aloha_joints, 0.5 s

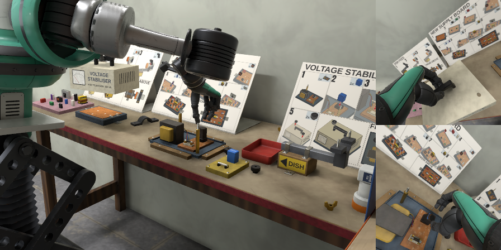R joints 77 57 -87 110 39 -60 67, 542 -191 815, 1 0 -100, 100 0 1, 34, tips 15 22 124, 24 71 125, 6 71 125, -10 40 66, -21 39 60. L joints 91 63 -75 134 57 -92 78, 449 179 985, -1 0 -100, -98 -19 0, 8, tips 15 -36 124, 24 -59 125, 8 -59 126, -9 -34 65, -21 -40 53. Torso joints 227. Base. Camera -419 -915 1192, 73 60 -32, 64 -77 1
[1.580, 1.105, -1.303, 2.339, 0.995, -1.604, 1.366, 0.08, 0.015, -0.036, 0.124, 0.024, -0.059, 0.125, 0.008, -0.059, 0.126, -0.009, -0.034, 0.065, -0.021, -0.040, 0.053, 1.341, 0.990, -1.527, 1.912, 0.680, -1.051, 1.165, 0.35, 0.015, 0.022, 0.124, 0.024, 0.071, 0.125, 0.006, 0.071, 0.125, -0.010, 0.040, 0.066, -0.021, 0.039, 0.060, 0.227, 0.000, 0.000, 0.000]

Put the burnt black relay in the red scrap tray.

[1.582, 1.105, -1.301, 2.340, 0.998, -1.606, 1.366, 0.00, 0.019, -0.067, 0.108, 0.021, -0.043, 0.118, 0.006, -0.045, 0.118, -0.009, -0.034, 0.066, -0.021, -0.040, 0.052, 1.267, 0.967, -1.543, 1.863, 0.597, -0.991, 1.214, 0.35, 0.015, 0.023, 0.124, 0.024, 0.071, 0.125, 0.006, 0.072, 0.125, -0.010, 0.041, 0.066, -0.021, 0.039, 0.060, 0.227, 0.000, 0.000, 0.000]
